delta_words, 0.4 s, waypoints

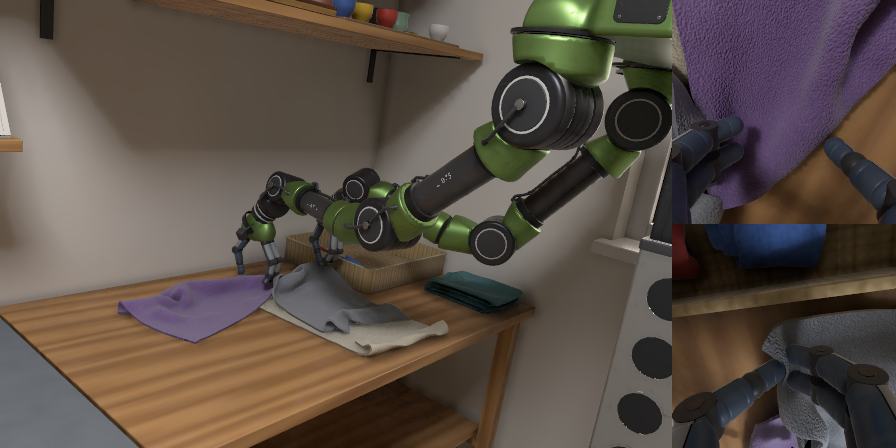R 24 463 1515, -10 99 2, 70 8 -71, 0, tips 0 -8 142, 12 9 145, -12 9 145. L -136 490 1418, 2 100 1, -87 1 50, 64, tips 0 41 145, 12 -40 147, -12 -40 147. Base. Camera 533, 3 23 97, 99 -13 0

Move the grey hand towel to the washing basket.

Rt500514493i500489495m500488495 L left 1 down 17 away 1 tipnear 2 open 1t500501500i500500500m500500500 B500500500
